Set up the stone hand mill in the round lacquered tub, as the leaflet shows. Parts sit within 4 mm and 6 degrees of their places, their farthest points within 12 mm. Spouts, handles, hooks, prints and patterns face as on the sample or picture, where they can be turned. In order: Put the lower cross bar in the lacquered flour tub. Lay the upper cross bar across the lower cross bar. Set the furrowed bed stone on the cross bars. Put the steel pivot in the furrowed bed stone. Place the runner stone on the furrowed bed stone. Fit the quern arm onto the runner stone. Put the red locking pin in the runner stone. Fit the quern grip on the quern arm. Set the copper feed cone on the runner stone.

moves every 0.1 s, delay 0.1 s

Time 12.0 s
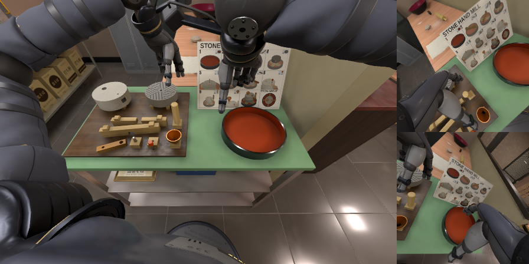C551 R518554327500600500534500594096t515488623i523606624m506606625r490540566l479539560e588517284 L479561358507595471481472406096t515512623i523394624m506394625r490460566l479461560e400534319 E520551

L492501502502500506500
L498500500501500502500
hold
L501500500
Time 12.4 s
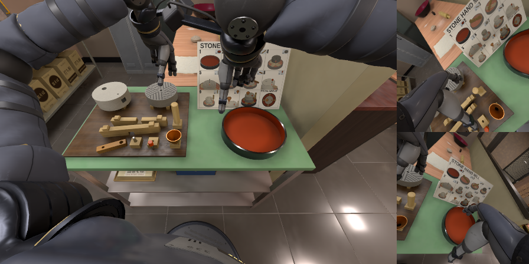C551 R518554327500600500534500594096t515488623i523606624m506606625r490540566l479539560e588517285 L474561360496597475484474405096t515512623i523394624m506394625r490460566l479461560e401533319 E520551

Le500496499
hold
B500500503
B500500513
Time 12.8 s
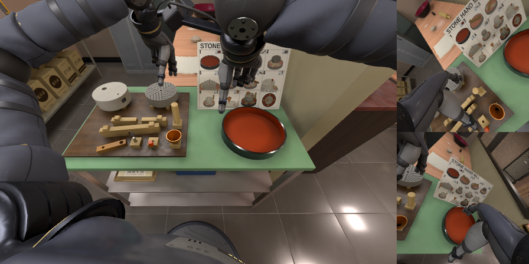C551 R518555327500600500534500594096t515488623i523606624m506606625r490540566l479539560e588518285 L474561360495597475483474405096t515512623i523394624m506394625r490460566l479461560e401532319 E520551

B500500528
L498500500 B500500543
R497500500 B500500554
L497500499 B500500562
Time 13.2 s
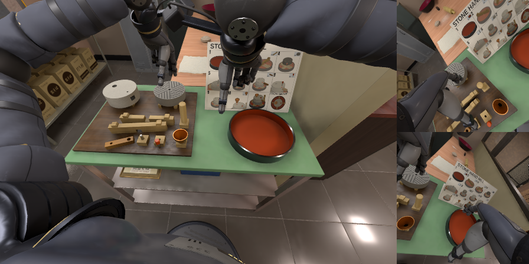C551 R518555327500600500534500594096t515488623i523606624m506606625r490540566l479539560e588518285 L474561360495597475483474405096t515512623i523394624m506394625r490460566l479461560e400532319 E520551

B500500568
R500499499 B500500571
B500500571
B500500567
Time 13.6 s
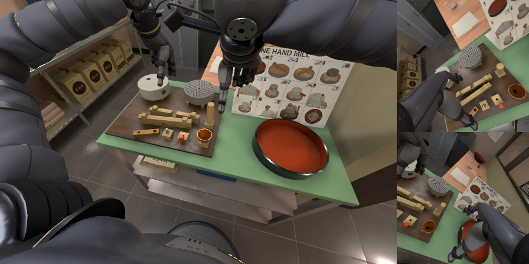C551 R518555327500600500534500594096t515488623i523606624m506606625r490540566l479539560e586517287 L474562360496597475483474405096t515512623i523394624m506394625r490460566l479461560e397532316 E520551

B500500560
B500500551
B500500539
B500500526
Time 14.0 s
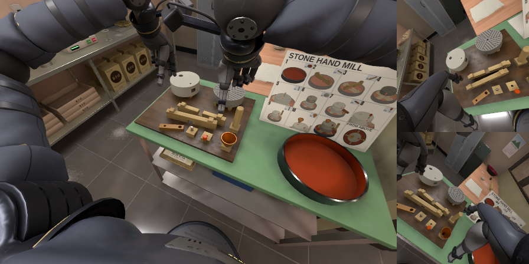C551 R518555327500600500534500594096t515488623i523606624m506606625r490540566l479539560e588517285 L474562360496597475483474405096t515512623i523394624m506394625r490460566l479461560e400532319 E520551

R502500500 L502500500 B500500512
L503500500 B505500510
B514500523
L500500502 B523501541
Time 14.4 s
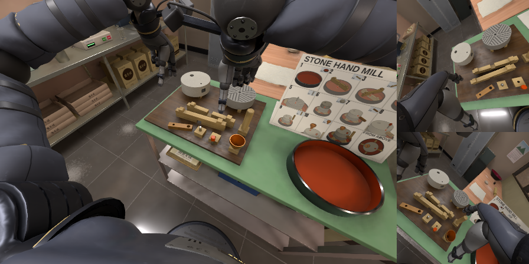C551 R518554327500600500534500594096t515488623i523606624m506606625r490540566l479539560e588517285 L474561360496597475483474405096t515512623i523394624m506394625r490460566l479461560e401532320 E520551

B529501553
R497501503 B531501553
B527501547
B518501533
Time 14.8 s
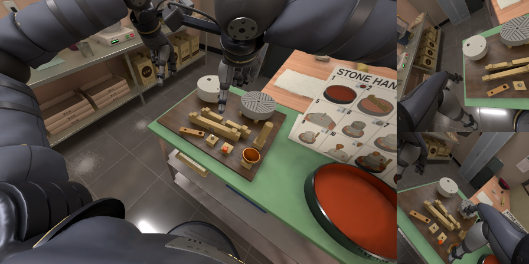C551 R518555327500600500534500594096t515488623i523606624m506606625r490540566l479539560e587517288 L474561360496597475483474405096t515512623i523394624m506394625r490460566l479461560e399532319 E520551

B507500514
R501498496 L501498496
hold
hold
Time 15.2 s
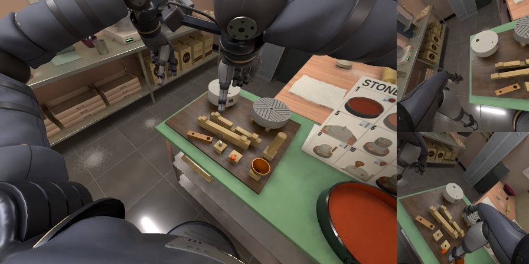C551 R518555327500600500534500594096t515488623i523606624m506606625r490540566l479539560e588517284 L474561360496597475483474405096t515512623i523394624m506394625r490460566l479461560e401532319 E520551

hold
R500501501
hold
hold
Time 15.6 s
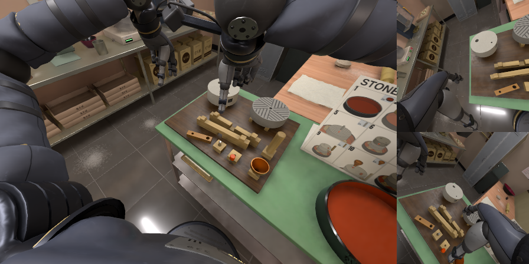C551 R519555327500600500534500594096t515488623i523606624m506606625r490540566l479539560e588517284 L474562360496597475483474405096t515512623i523394624m506394625r490460566l479461560e401532319 E520551

hold
hold
E498500
E481501
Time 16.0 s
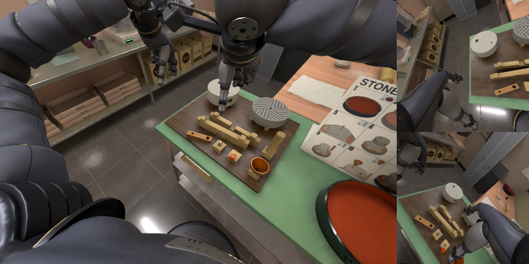C551 R519555327500600500534500594096t515488623i523606624m506606625r490540566l479539560e588517285 L474561360496597475483474405096t515512623i523394624m506394625r490460566l479461560e400532319 E520551

E452501
E424502
E409503
E417503
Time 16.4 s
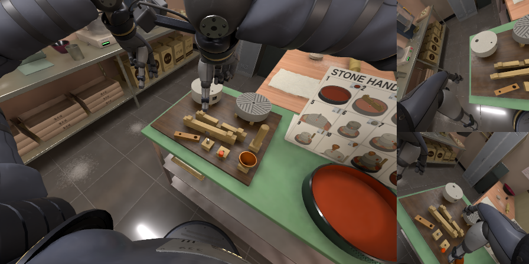C551 R503554329500600500518500598096t515488623i523606624m506606625r490540566l479539560e578517298 L453561354500597474499474403096t515512623i523394624m506394625r490460566l479461560e387532302 E510551

E444502
hold
hold
hold
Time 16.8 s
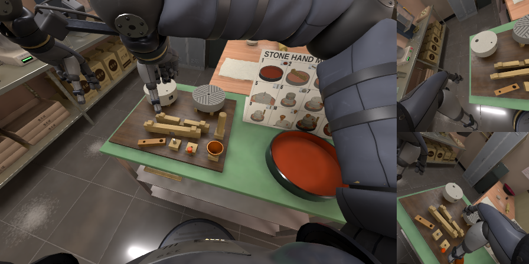C552 R475554326500600500489500599096t515488623i523606624m506606625r490540566l479539560e556517318 L420561336507597475527474407096t515512623i523394624m506394625r490460566l479461560e372532267 E494552

hold
hold
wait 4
R501506504499501500500t500508501i500489501m500492500e502496498
R501514509499503500500t500512501i500485501m500488500e504495498
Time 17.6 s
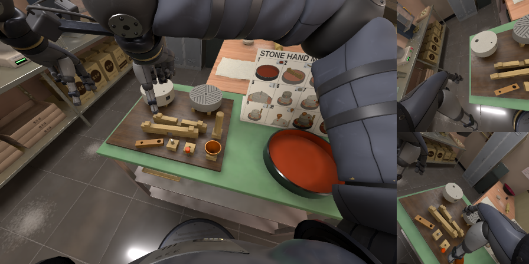C552 R473555325500600500488500599096t515488623i523605624m506606625r490540566l479539560e555517319 L419561335507597475528474407096t515512623i523394624m506394625r490460566l479461560e371532265 E493552

R503523516498505500500t500513501i501487500m500488500e503504502
R504532522497506500500t500512500i501489500m500488500
R504541527496508500500t500513500i500488500m500488500
R504545530496509500500t500512500i500488500m500488500
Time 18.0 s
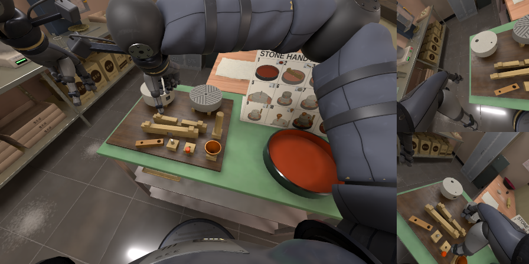C552 R475567333500600496496504600068t515505624i524586625m506590625r490540566l479539560e556519320 L419561335507597475528474407096t515512623i523394624m506394625r490460566l479461560e371532265 E493552

R504547531496509500500t500512500i500488500m500488500
R505547531496510500500t500510500i500495500m500488500
R505547531496510501500t500509500i500495500m500495500e498532507
R505546531496509501500t500502500i500496500m500495500e498535506
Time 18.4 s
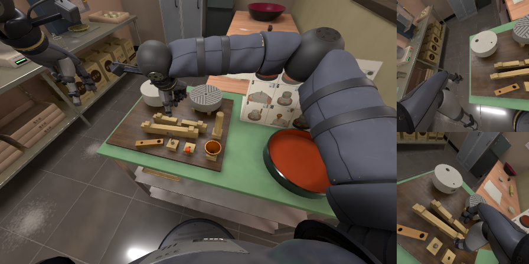C552 R477588347499599489511511599040t515519624i524574625m506574625r490540566l479539560e555531323 L419561335507597475528474407096t515512623i523394624m506394625r490460566l479461560e371532265 E493552

R505542528497508501500t500503500m500497500
R504535523498507501500t500504499i500497499m500496499
R503526517498506501500t501517496i499492498m500492497r500500498l500500498
R502517511t500504499i500498499m500498499r500500499l501500500
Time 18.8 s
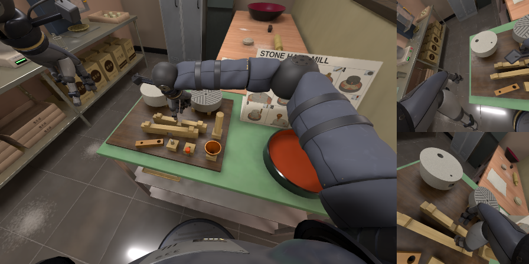C552 R478605358496599484523517596030t515524624i524569625m506570625r490540566l479539560e554544325 L419561335507597475528474407096t515512623i523394624m506394625r490460566l479461560e371532265 E493552

R501507505500501500500t500496501i500503501m500502501r500501500
R500501501r500500501l500500501
hold
hold
